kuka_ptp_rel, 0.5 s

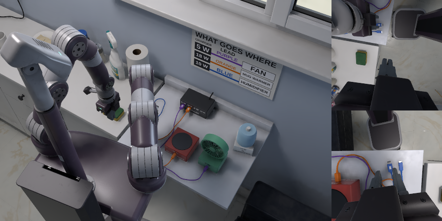R joints -26 74 1 90 -165 -33 12, 365 -5 65, -32 0 -95, 0 100 0, 30. L joints -20 24 9 135 -1 12 -78, 311 98 259, -1 1 -100, -99 17 1, 2. Torso joints 858. Base. Camera -466 -505 1575, 54 24 -80, 38 -92 -2

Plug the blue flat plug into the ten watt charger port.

R: PTP_REL {A1 -2.03, A2 6.42, A3 0.10, A4 -6.17, A5 0.15, A6 0.42, A7 0.16}
L: PTP_REL {A1 -0.04, A2 0.00, A3 0.00, A4 0.00, A5 -0.04, A6 0.00, A7 0.08}
L: GRIP(6.0)
